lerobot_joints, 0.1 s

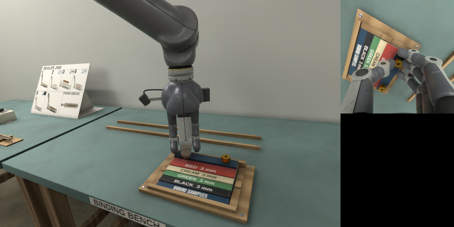R joints 5 38 -42 100 13 64 -98, 506 -334 56, 0 0 -100, 93 36 0, 15, tips 0 -17 174, 30 9 175, 0 21 179, -30 9 175. Torso joints 618. Base. Camera 76 -487 302, 87 38 -31, 38 -92 -8
{"j1.pos": 5.3, "j2.pos": 37.5, "j3.pos": -42.1, "j4.pos": 99.6, "j5.pos": 12.8, "j6.pos": 64.0, "j7.pos": -97.8, "grip.pos": 10, "thumb_x.pos": 0.0, "thumb_y.pos": -16.8, "thumb_z.pos": 174.4, "index_x.pos": 30.3, "index_y.pos": 8.8, "index_z.pos": 174.8, "middle_x.pos": 0.0, "middle_y.pos": 21.1, "middle_z.pos": 178.9, "ring_x.pos": -30.3, "ring_y.pos": 9.3, "ring_z.pos": 174.8, "t1.pos": 617.6, "forward.pos": 0.0, "left.pos": 0.0, "turn_left.pos": 0.0}

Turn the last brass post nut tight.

{"j1.pos": 0.9, "j2.pos": 40.0, "j3.pos": -48.5, "j4.pos": 99.9, "j5.pos": 17.3, "j6.pos": 66.2, "j7.pos": -76.6, "grip.pos": 0, "thumb_x.pos": 0.0, "thumb_y.pos": -0.7, "thumb_z.pos": 167.7, "index_x.pos": 30.3, "index_y.pos": 5.8, "index_z.pos": 173.8, "middle_x.pos": 0.0, "middle_y.pos": 3.1, "middle_z.pos": 171.9, "ring_x.pos": -30.3, "ring_y.pos": 7.6, "ring_z.pos": 174.0, "t1.pos": 617.6, "forward.pos": -0.1, "left.pos": 0.0, "turn_left.pos": 0.0}
